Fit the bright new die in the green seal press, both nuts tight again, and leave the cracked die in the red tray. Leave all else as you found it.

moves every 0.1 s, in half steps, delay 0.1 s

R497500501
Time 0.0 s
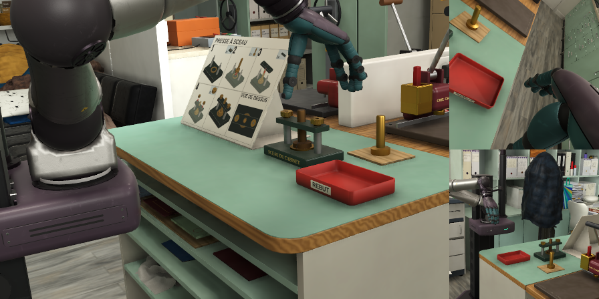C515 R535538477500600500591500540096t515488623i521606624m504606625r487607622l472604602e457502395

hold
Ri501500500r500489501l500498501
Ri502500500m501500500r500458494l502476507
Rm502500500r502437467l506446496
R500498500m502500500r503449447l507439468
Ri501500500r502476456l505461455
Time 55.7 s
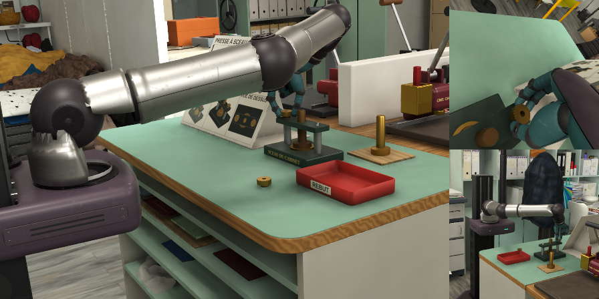C515 R532569577500600500410500544022t516528624i524565626m506565625r490543556l478541551e515529492

R498492499500576500500t500496500i500504500m500504500e518490409
R497494496500612500500i499504500m500504500e518474373
R497496496500634500500m500502500
R495496496502642501500i500502500r500498502l500499501e494430372
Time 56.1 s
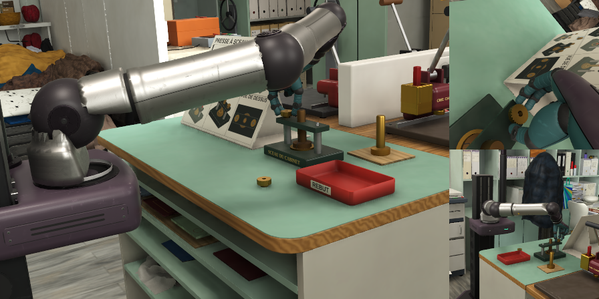C515 R532568577501600499434502575030t517524624i524569626m506569625r490543556l478541551e517527482

R495498496504640502500t499500500r500499504l500499503
R495500497504636502500m500501500r500498507l501498507
R495500497504630500500t498500500i499500500e438346476
R495502497503624499500t499500500m501501500r500500504l500500503
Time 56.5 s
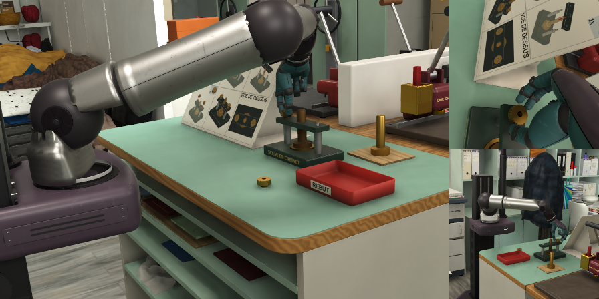C515 R532568577500600498501502600031t516524624i524571626m506569625r490541561l479539556e515513465

R496502498503622499500r500500502l500500502
R496500498503620499500r500500502l500500502e377338596
R499496497503624499500
R502492496504632497500r500500502
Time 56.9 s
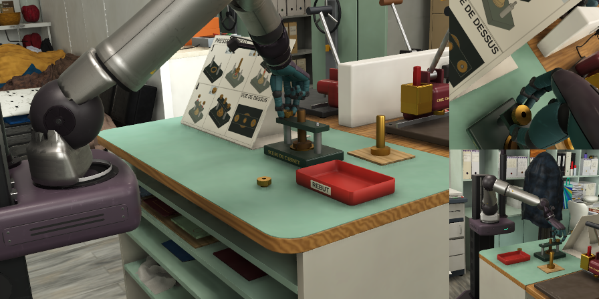C515 R531569577499600498561502579031t515524624i523570626m507570625r490541564l478539559e502488471

R504492495502642496500r500499501e417450624
R504494497502646496500i500500499r500499501e445490625
R503494499500648496500
R500498500500648496500
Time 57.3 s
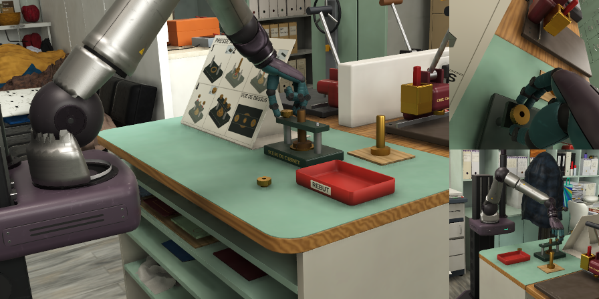C515 R532568577498600500598502519031t515524624i523570625m507570625r490540566l478539559e487476489

R496500498497630496500e493552610
R494500499498588499500i500500501
R495502497498548499500
hold
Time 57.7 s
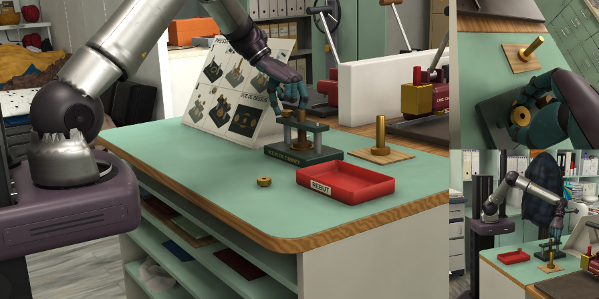C515 R532568577500600501590500457032t515523624i523570625m507570625r490540566l478539559e485482506

hold
hold
hold
R497498496500498500500t500505500i500494500m500495500
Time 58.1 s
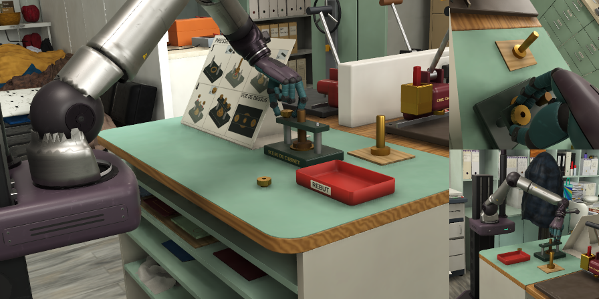C515 R532569577500600501588500453032t515524624i523570626m507570625r490540566l478539559e485483508

R497498496500494500500
R497498496500484500500t500505500i500493500m500495500
R499498497500470500500t500501500i500498500m500499500
R499498497500436500500t501511497i499494498m499495498r500500499l501500499
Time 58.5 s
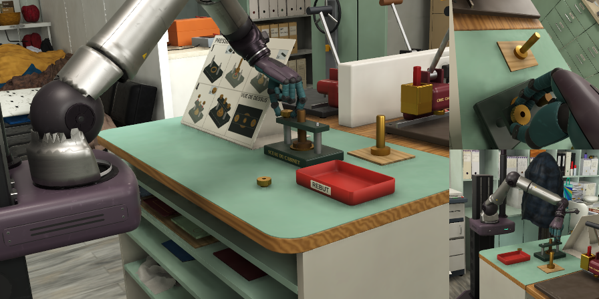C515 R532569577500600500590500457025t515526625i524565626m507566626r490540566l478539559e485483507

R499498497500402500500t501521493i499489496m499491496r500500497l501500497e506462420
R499498497500374500500t502527490i498486495m499488495
R497498496500362500500r500500497
R497496496500360500500t502527490m500488495r500500497l500500498e535490383
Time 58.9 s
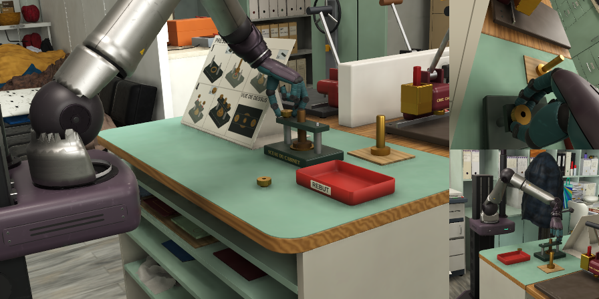C515 R532569577499600500600501504021t516528624i524564625m506565625r490540563l479539557e485478498

R497498496500362500500i498486496l501500498
R497498496502368501500t501526491r500500497l501501498e588558376
R499498497503374499500i498485495r500500497l500501498
R499496497504378500500e618634386
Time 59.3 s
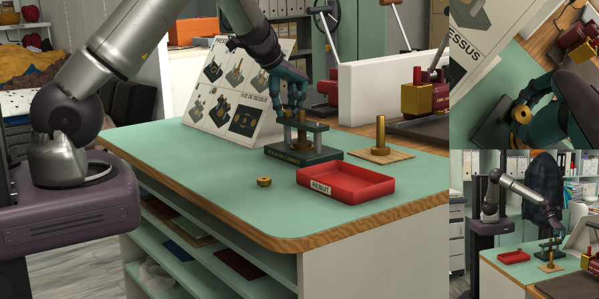C515 R532569577499600498572502569021t515529624i524564626m506565625r490540560l479540554e492478481

R502496496504380500500i498486495r500501497l500500498
R502496496504378502500
R502496496504372502500l500501498e588684479
R501496498503364504500
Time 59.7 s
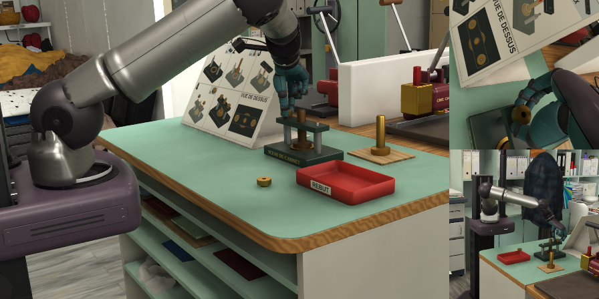C515 R532569577500600498517502598021t515528624i524563625m506565625r490541557l479540552e508499466

R501496498503358504500t503527490r499501499
R501496498503354504500e525614608
R499498497503352504500
R498498499503360504500t501527490m500489496r500502499l500501500
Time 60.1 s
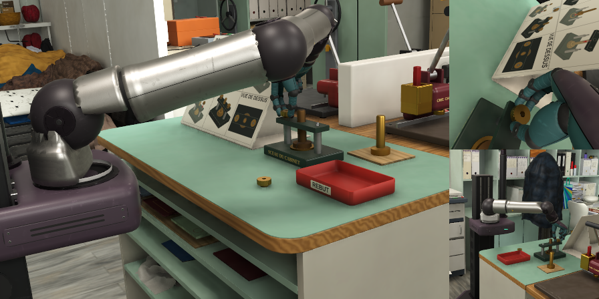C515 R532569577501600499447502585021t517528624i524564625m506565625r490541556l478541551e517521471

R496496498500394504500
hold
hold
Rt499526490
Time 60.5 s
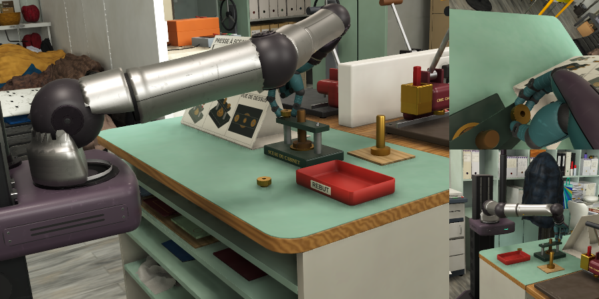C515 R532569577500600500411500546021t517529624i524564625m506565625r490543555l478542551e516527490

R496496498500496500500
hold
hold
R498494499500508500500t501520494i498489497m500491497
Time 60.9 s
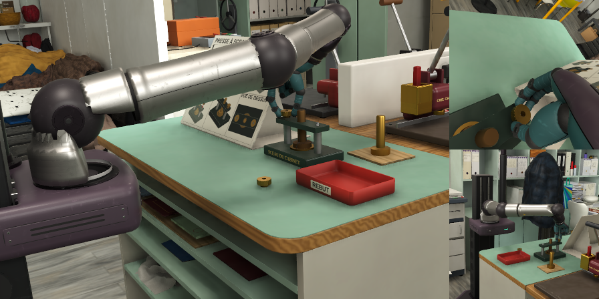C515 R532569577500600500410500543021t515529624i524564625m506565625r490543555l478542551e515527492

R498492499500522500500t500507498i499496499m500497499
R498492499500558500500t500499500i500501500m500501500e516494432
R498492499500596500500t500497500i500503500m500503500e518480391
R499492497500626500500t500497500i500505500m500505500e512466361
